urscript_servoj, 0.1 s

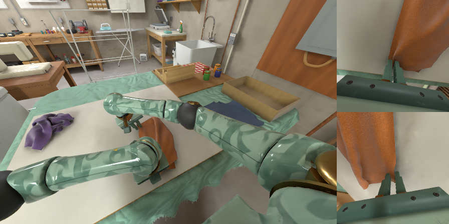R joints 80 5 -74 60 92 -125 -87, 609 -87 831, 14 -30 -94, -1 95 -30, 13. L joints 81 4 -94 109 95 -106 140, 351 -74 818, 11 -11 -99, 0 -99 11, 6. Torso joints 259. Base. Head -28 42. Camera 174 -39 1300, 66 -35 -67, -47 -88 0
servoj([1.4040, 0.0797, -1.2992, 1.0556, 1.6033, -2.1731, -1.5228]) # right
rq_move(224) # right
servoj([1.4094, 0.0642, -1.6424, 1.9065, 1.6608, -1.8503, 2.4396]) # left
rq_move(241) # left
set_torso([0.259])
set_base([0.000, 0.000, 0.0000])
set_head([-0.4878, 0.7318])

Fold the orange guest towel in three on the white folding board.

servoj([1.4047, 0.0865, -1.2955, 1.0666, 1.6044, -2.1705, -1.5213]) # right
rq_move(239) # right
servoj([1.4110, 0.0627, -1.6441, 1.9052, 1.6654, -1.8519, 2.4423]) # left
rq_move(239) # left
set_base([0.000, 0.000, 0.0002])
set_head([-0.4860, 0.7318])
